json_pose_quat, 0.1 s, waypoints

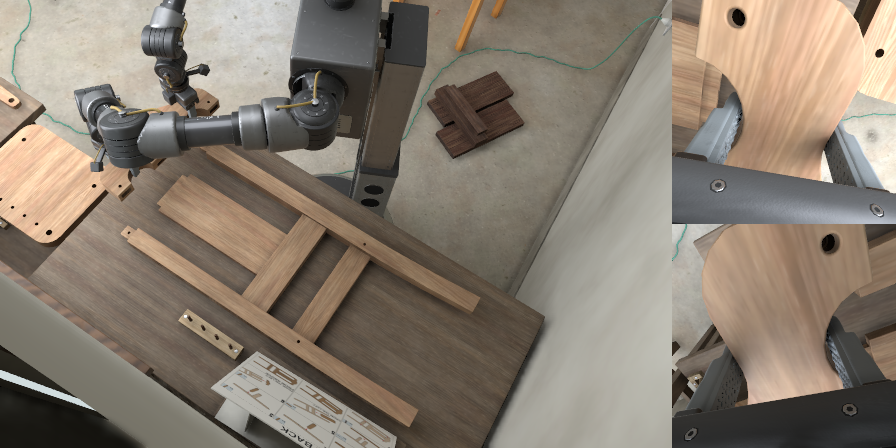R 473 4 144, -1 0 -100, -79 61 0, 63. L 594 215 146, 0 0 -100, 92 -39 0, 62. Base. Camera 27 948 1551, -2 -41 -91, -99 -11 7
{"right": {"position": [0.473, 0.004, 0.144], "rotation": [0.003, 0.440, -0.898, 0.000], "gripper": 0.063}, "left": {"position": [0.594, 0.215, 0.146], "rotation": [0.002, -0.833, -0.553, 0.000], "gripper": 0.062}, "base": [0.000, 0.000, 0.000]}

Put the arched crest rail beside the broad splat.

{"right": {"position": [0.471, 0.004, 0.147], "rotation": [0.001, 0.433, -0.901, 0.002], "gripper": 0.040}, "left": {"position": [0.591, 0.214, 0.150], "rotation": [0.001, -0.826, -0.563, 0.001], "gripper": 0.040}, "base": [0.028, 0.001, 0.046]}
